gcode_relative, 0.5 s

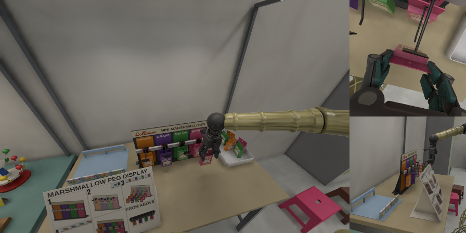R 574 -194 214, 0 0 -100, 23 -97 0, 69. Base. Camera 139 -1 761, 84 0 -55, 0 -100 0

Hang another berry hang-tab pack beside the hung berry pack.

G91 G1 X20.6 Y4.2 Z-36.4 A0.0 B-0.4 C0.4 S66.7
